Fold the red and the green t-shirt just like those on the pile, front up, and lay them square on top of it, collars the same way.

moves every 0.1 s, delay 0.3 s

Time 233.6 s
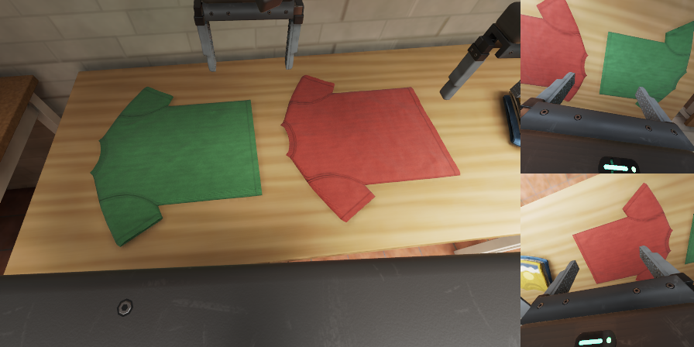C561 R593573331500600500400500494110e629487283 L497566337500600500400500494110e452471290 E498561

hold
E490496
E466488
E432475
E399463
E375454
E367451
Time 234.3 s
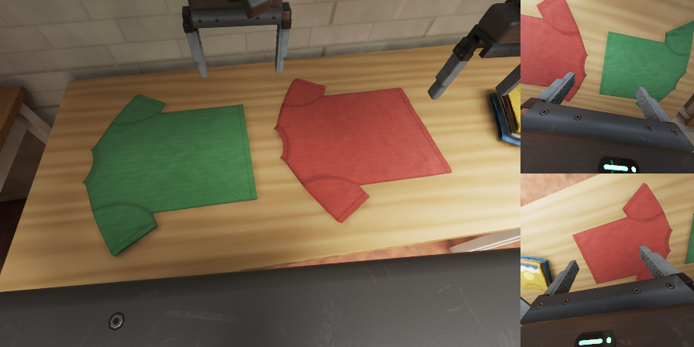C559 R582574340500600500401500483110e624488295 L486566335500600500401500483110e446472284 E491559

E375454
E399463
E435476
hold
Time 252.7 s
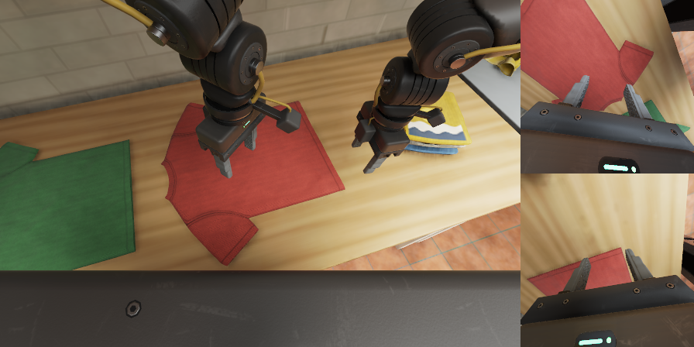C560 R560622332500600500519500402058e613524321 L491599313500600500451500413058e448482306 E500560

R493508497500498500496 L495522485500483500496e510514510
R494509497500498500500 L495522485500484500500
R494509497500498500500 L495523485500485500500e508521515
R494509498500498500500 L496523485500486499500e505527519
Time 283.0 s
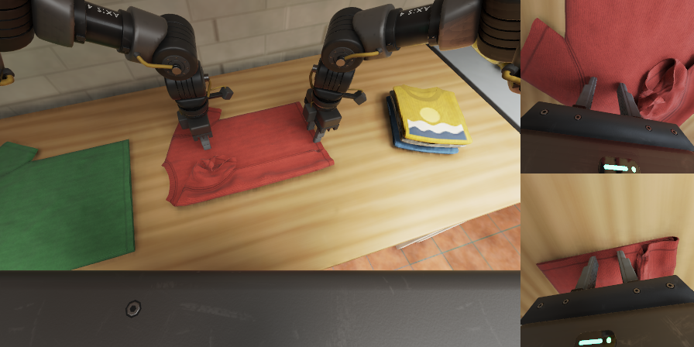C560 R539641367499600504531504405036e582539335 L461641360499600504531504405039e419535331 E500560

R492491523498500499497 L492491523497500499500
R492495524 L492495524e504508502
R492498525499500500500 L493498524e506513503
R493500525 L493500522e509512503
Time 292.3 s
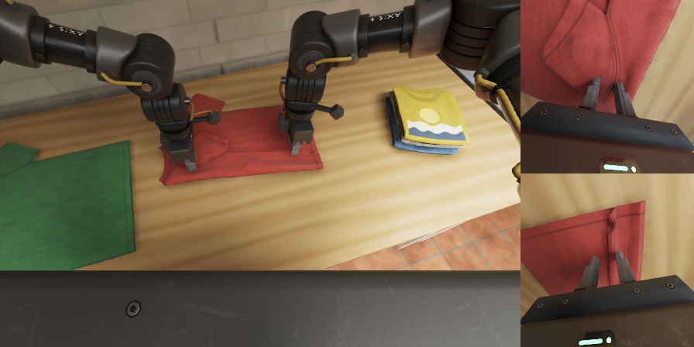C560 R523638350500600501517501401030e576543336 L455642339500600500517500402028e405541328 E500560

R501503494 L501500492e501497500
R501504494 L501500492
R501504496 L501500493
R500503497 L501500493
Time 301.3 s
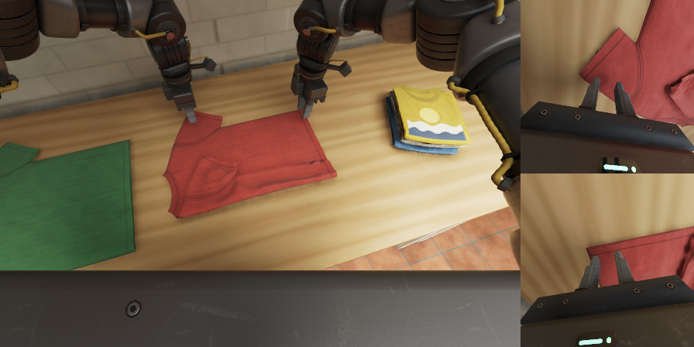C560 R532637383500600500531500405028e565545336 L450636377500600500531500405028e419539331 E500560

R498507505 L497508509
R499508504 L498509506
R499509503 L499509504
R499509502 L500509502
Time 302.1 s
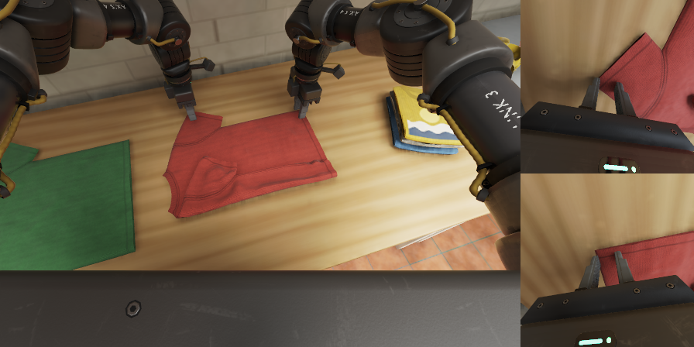C560 R531643387500600500531500405028e557551336 L448643384500600500531500405028e424545333 E500560

hold
hold
hold
R500501499500500500497 L500501499500500500497
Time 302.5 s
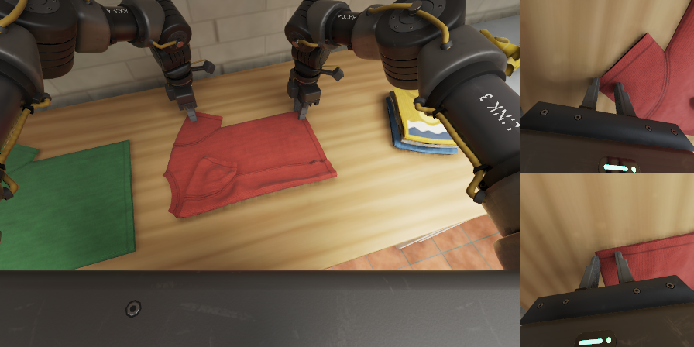C560 R531644388500600500531500405028e557552336 L448644384500600500531500405028e424548333 E500560

R500501498
R501501497500500500497 L501501497
R501501497500500500497 L501501497500500500497
R501501497 L501501497500500500497
R501502498500500500497 L500501497500500500497
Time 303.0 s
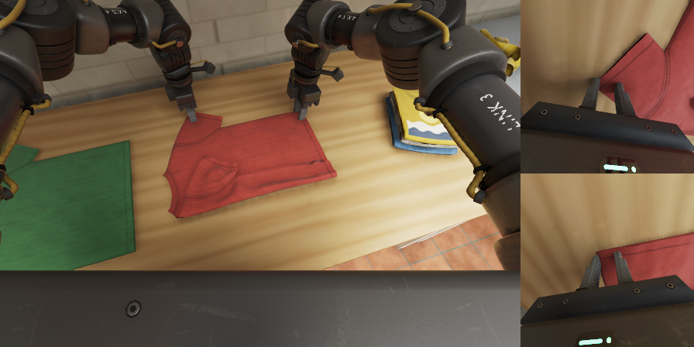C560 R531644387500600500531500405025e558552336 L448644384500600500531500405025e423547333 E500560

R501501497 L500501497499500500497
R501501497500500500497 L501501497499500500497
R501502497 L501502497500500500497
R501501497500500500497 L501501497500500500497
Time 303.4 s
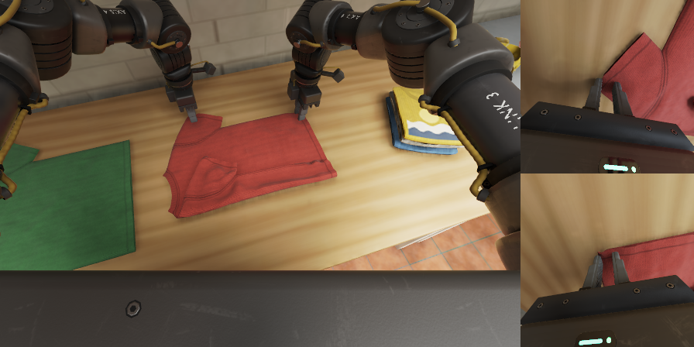C560 R531644386500600500531500405019e559551336 L448644383500600501531500405019e422547333 E500560

L500501498500500500497
R501502499500500500497 L500501499500500500497
L500501499500500500497
R501501500500500500497
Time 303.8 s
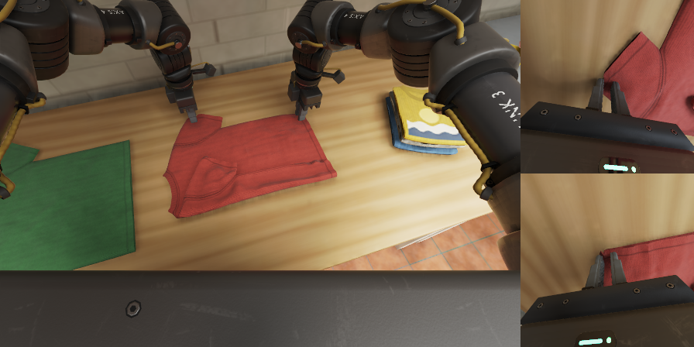C560 R531644385500600500531500405013e561551336 L449644382500600500531500405013e422547333 E500560

L500501500499500500497
R501501500500500500497
L501502499500499500497
hold
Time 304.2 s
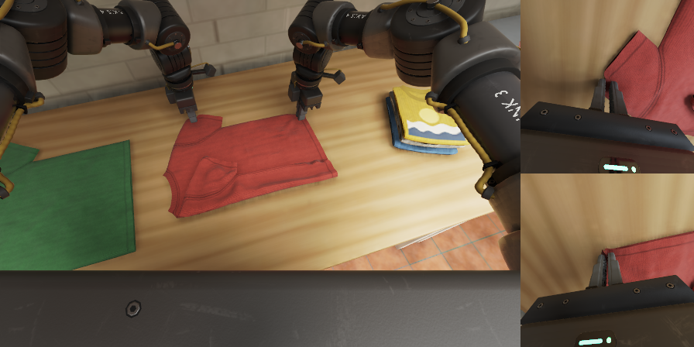C560 R531644385500600500531500405005e562551336 L449644381500600500531500405003e422547333 E500560

L500501499500500500500
R500502500
R500502500499500500506
hold
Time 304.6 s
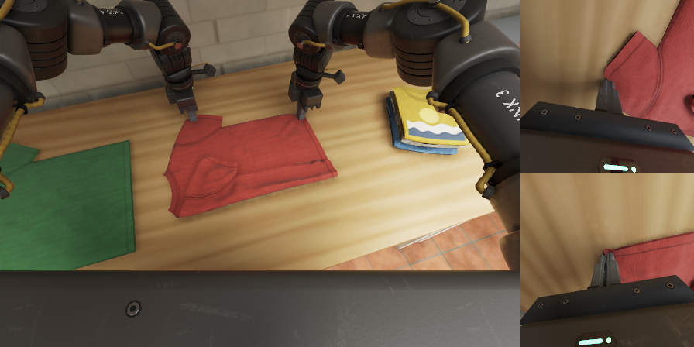C560 R531644385500600500531500405002e562551336 L449644381501600500532500405000e421547333 E500560

R500501500500500500500
hold
hold
hold
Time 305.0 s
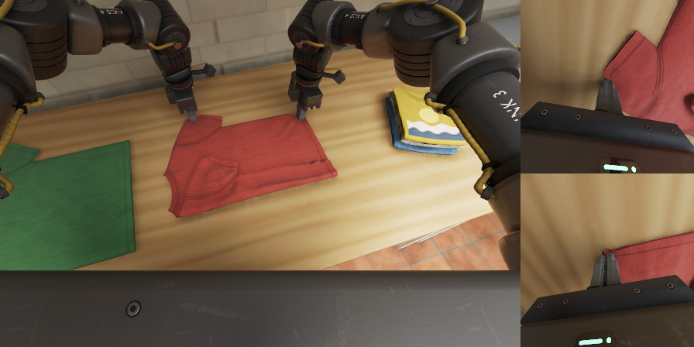C560 R531644385500600500531500405003e561551336 L449644381501600500531500405000e421547333 E500560

hold
L500500500
R501499499 L500498500500500501500
R501498499501500501500 L500495499501500501500
R501496499502500501500 L501492499502500501500
R500495499 L501490498
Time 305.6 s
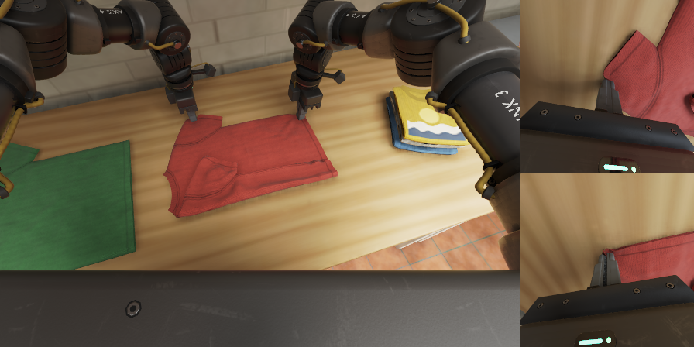C560 R531644385500600500531500405003e562550336 L449643381500600500531500405000e421546333 E500560

R500494499502500500500 L501490498502500500500
R500496499 L500492499
R500497500 L499494499
hold
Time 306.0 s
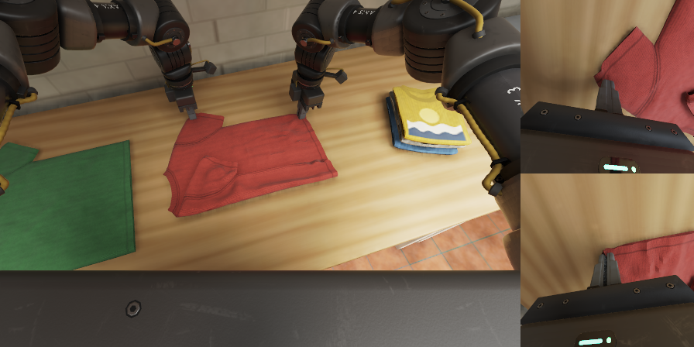C560 R531642384499600502531503405003e565549336 L449640380499600503531503405000e419544332 E500560

hold
L501500500
hold
hold
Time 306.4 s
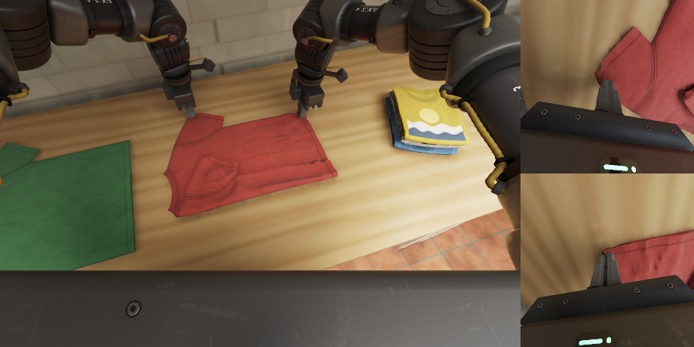C560 R532641384499600503531503405003e566548336 L449639380499600503531503405000e418542332 E500560

L500500500500500500510
L500500500500500500511
L500500501
L500500501499500500521
L501501501
L501501501499500500510
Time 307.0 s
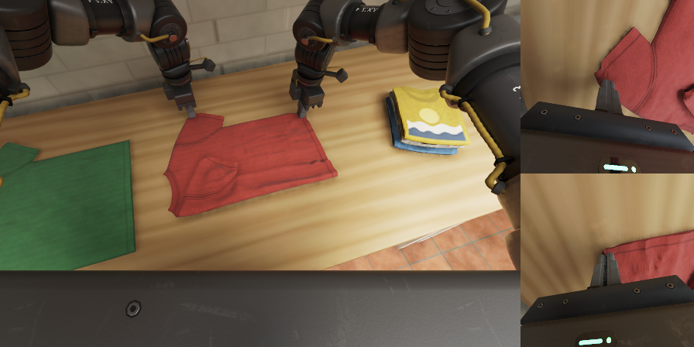C560 R532641384499600503531503405003e566548336 L449639380499600503531503405008e419542332 E500560

L500501501499500500500
L500501501499500500509
L500502500499500500500
L500503500499500500500
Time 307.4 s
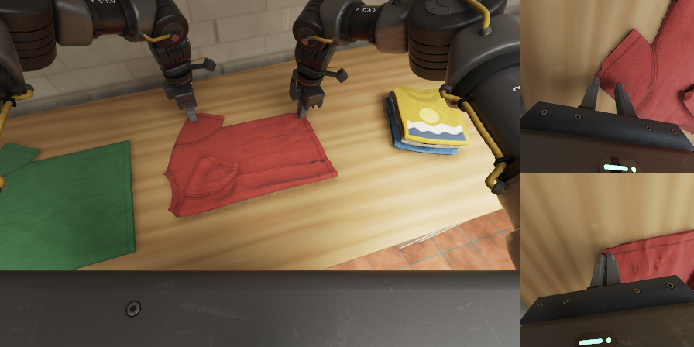C560 R532641384499600503531503405003e566548336 L449639381500600502531502405032e420543332 E500560

L500503500
L500504500
L500505500
L500506500
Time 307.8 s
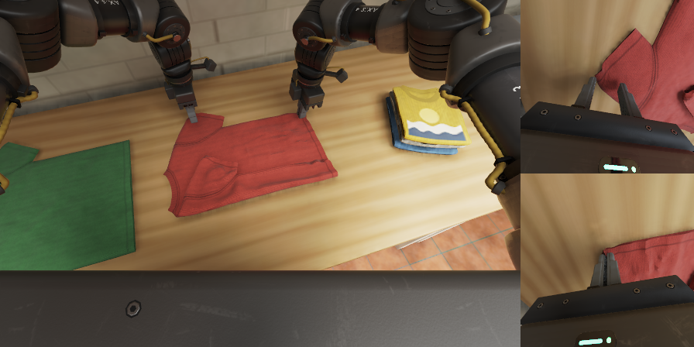C560 R532641384499600503531503405003e566548336 L449640381500600500531500405041e421544332 E500560

L500507500
L500507500
L500506500
hold
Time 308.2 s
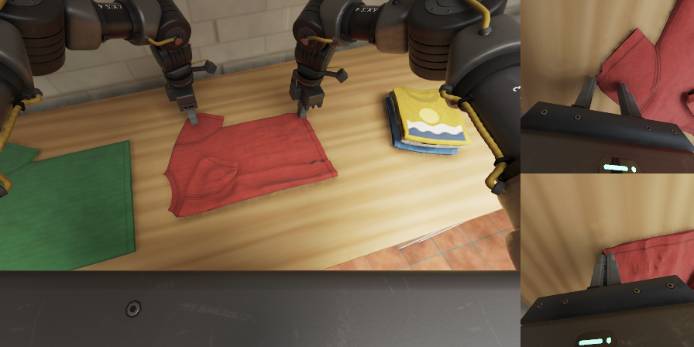C560 R532641384499600503531503405003e566548336 L449642381500600500531500405041e422546333 E500560

hold
hold
L501502499500500500497
L501501497
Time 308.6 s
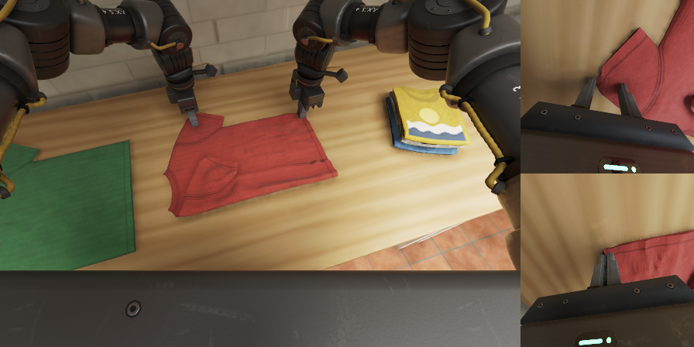C560 R532641384499600503531503405003e566548336 L449644381500600500531500405041e422547333 E500560

L501501496
L501501497500500500497
L501501497
L501501497500500500497
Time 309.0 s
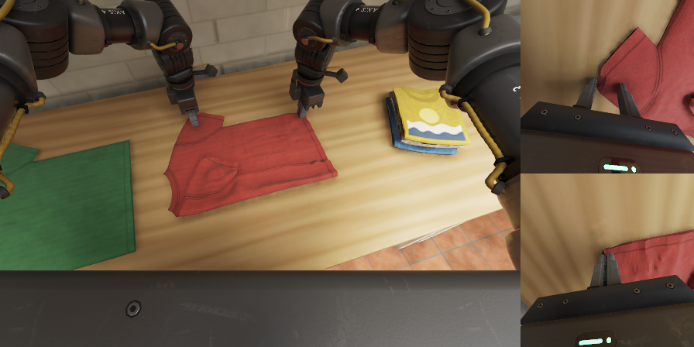C560 R532641384499600503531503405003e566548336 L449644380500600500531501405038e421547333 E500560

L501501496
L501501496499500500497
L500501496
L500502497500500500497
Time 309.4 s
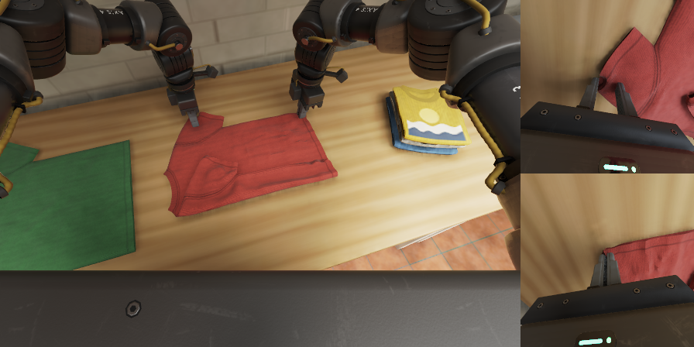C560 R532641384499600503531503405003e566548336 L450644379500600501531501405032e421546332 E500560

L501501496
L501501496500500500497
hold
L500501497500500500497
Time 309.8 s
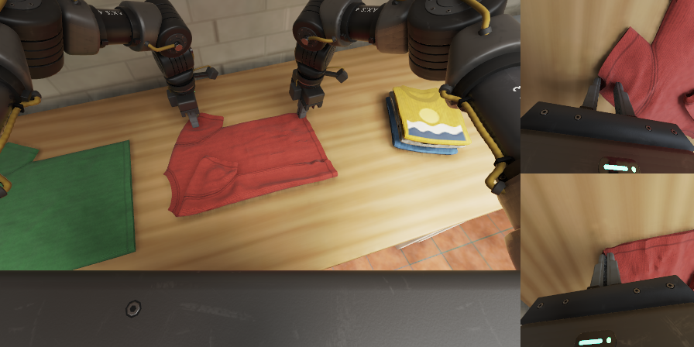C560 R532641384499600503531503405003e566548336 L450644378500600500531500405025e420546332 E500560

hold
L500501498500500500497
hold
L501501499500500500497
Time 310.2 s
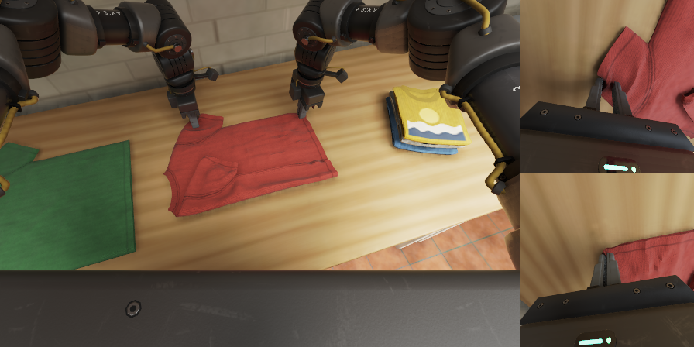C560 R532641384499600503531503405003e566548336 L450644377500600501531501405019e419546332 E500560

hold
L500501500500500500497
hold
L500501500499500500497
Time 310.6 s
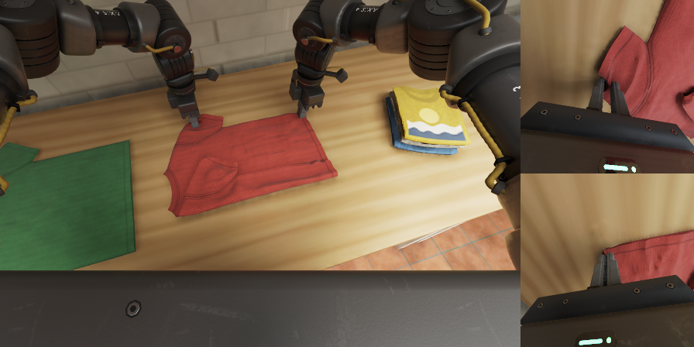C560 R532641384499600503531503405003e566548336 L451644377500600501531501405014e419546332 E500560

hold
L500501500500500500497
hold
L500501500
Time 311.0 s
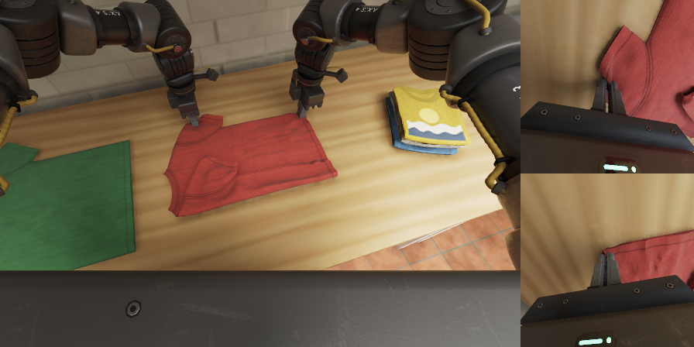C560 R532641384499600503531503405003e566548336 L451644377500600500531500405006e419546332 E500560

hold
hold
L500501500500499500506
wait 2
L500501500500500500506
hold
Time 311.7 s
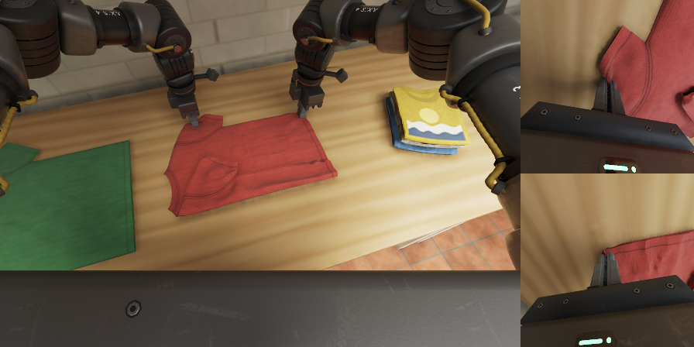C560 R532641384499600503531503405003e566548336 L451644377500600500532500405004e419546332 E500560

hold
R500499500501500501500 L500499500
L500496500501500500500
R501498499 L500493499502500500500
R500497499502500500500e505494500 L501490499503500501500
R500495499503500501500e510491500 L500486498503500501500
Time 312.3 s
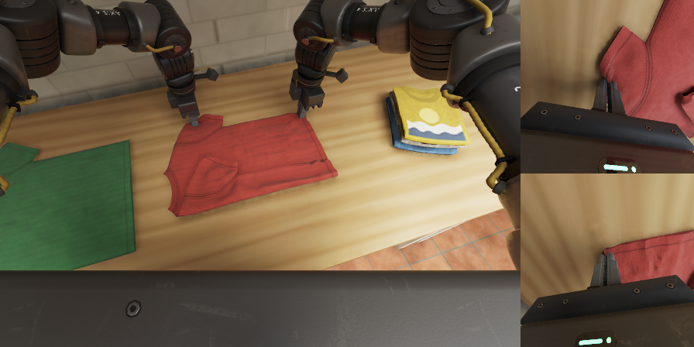C560 R532641384499600504531504405003e567548336 L451643377500600500532501405004e419545332 E500560

R500494498504500501500 L501483497504500501500
R502494497504500502500 L502480494505500501500
R502493496505500502500 L503479491506500502500
R502492495505500502500 L503478488506500502500
